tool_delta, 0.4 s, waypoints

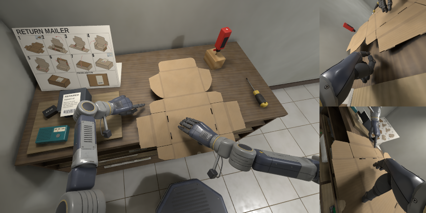R 154 635 220, -10 91 40, -79 -32 52, 96, tips 15 -12 123, 21 106 124, 4 106 126, -13 107 122, -28 104 102. L -144 645 345, 5 94 33, -88 19 -43, 0, tips 36 -82 86, 25 -127 113, 6 -29 89, -8 -26 92, -22 -39 105. Base. Camera 1473, 2 87 50, 100 -2 0

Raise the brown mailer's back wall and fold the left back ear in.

R502498507500500500500t500500500i500500500m500500500r500500500l500500500 L504463516500499500500t491499501i500493495m500501491r500504490l504504496 B500499500
